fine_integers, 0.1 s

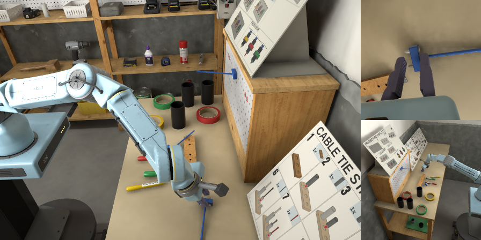R 745 -289 29, 44 11 -89, -18 -96 -21, 24. Camera 705 -761 643, -2 82 -57, 100 -1 -5
74501,-28891,2904,-28883,3396,-6456,2400

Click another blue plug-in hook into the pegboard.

74545,-28699,2904,-28881,3389,-6456,0
